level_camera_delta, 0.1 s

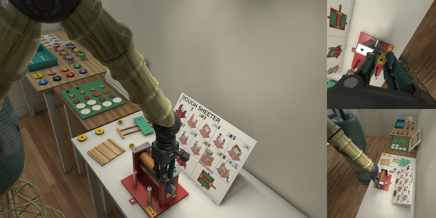R 26 722 622, 0 100 0, -71 0 -71, 22. Base. Camera 913, 2 58 82, 100 -3 0

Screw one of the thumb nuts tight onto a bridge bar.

R499500501500502500511 B500500500
